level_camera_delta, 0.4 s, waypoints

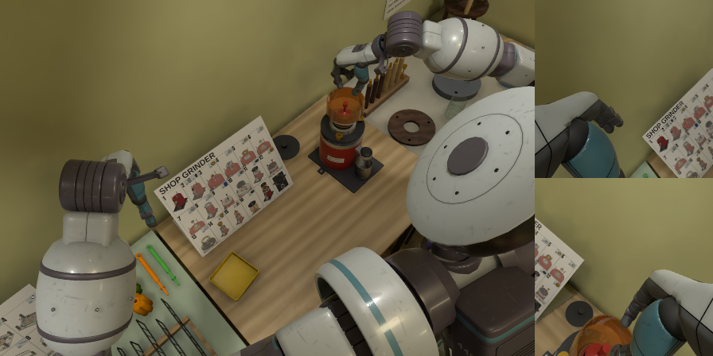R 172 839 838, -1 100 1, -79 -2 61, 15, tips 22 33 153, 23 83 155, 9 54 93. L -342 699 411, 0 100 0, 45 0 -89, 119, tips 21 14 152, 30 -130 154, 6 -130 154. Base. Camera 1208, -7 85 53, 100 9 0

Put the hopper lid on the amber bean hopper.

R500500500500500500501t500500500i500500500m500500500 L499500501 B498499493
